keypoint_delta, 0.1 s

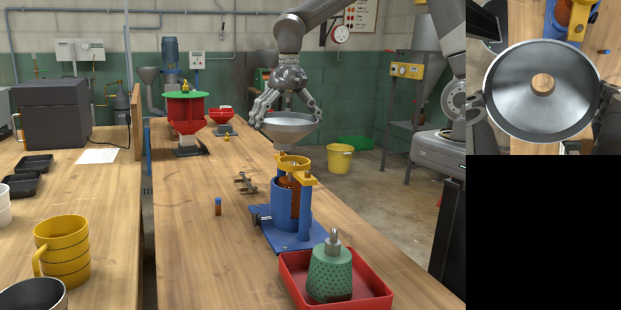R 164 248 1111, -1 100 0, -96 0 -28, 152, tips 0 -110 164, 30 102 170, 0 106 167, -30 102 170. Camera 486, 0 30 95, 100 0 0

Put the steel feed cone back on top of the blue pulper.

R497478454496500517509501482t500515508i500492504m500491505r500491504
